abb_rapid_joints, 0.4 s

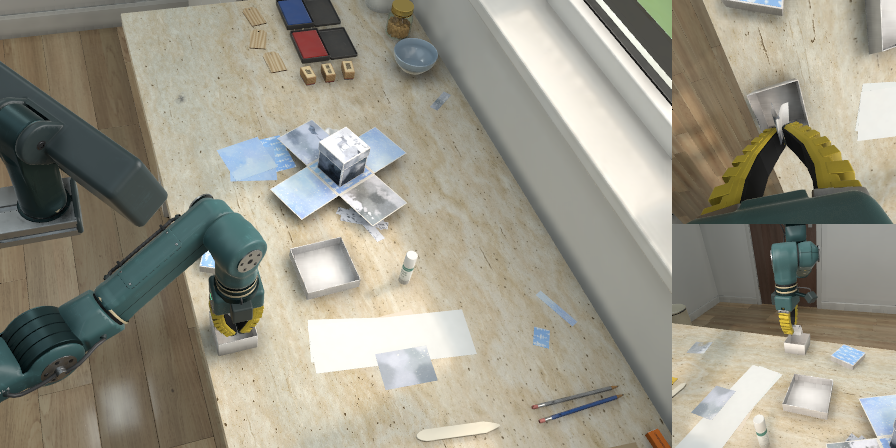R joints -22 -5 77 41 0 -113 113, 419 102 65, 0 0 -100, 100 -1 0, 1. Torso joints 179. Camera 272 -518 1168, 27 56 -78, 95 -30 11
MoveAbsJ [-21.7,-4.8,76.6,41.4,0.0,-113.3,112.5], vmax, fine, tool0;
g_MoveTo 1.4;
Set_torso [178.8];

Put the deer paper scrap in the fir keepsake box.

MoveAbsJ [-21.6,-5.1,74.8,41.0,0.0,-110.7,111.4], vmax, fine, tool0;
g_MoveTo 3.9;
